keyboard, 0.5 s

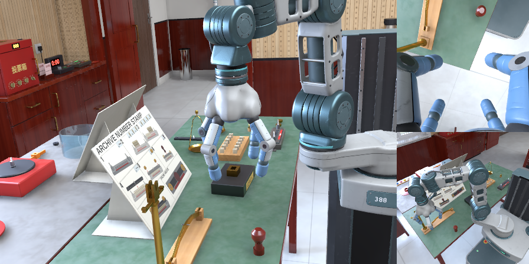R 50 333 777, 0 100 0, 74 0 -67, 96, tips 0 -56 157, 59 0 158, 0 59 158, -59 0 158. Base. Camera 1413, -2 33 95, 100 7 0

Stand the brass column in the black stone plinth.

> a54 f2 w8 e19 x42 thumb 0 16 0 index -18 0 0 middle 0 -18 0 ring 18 0 0
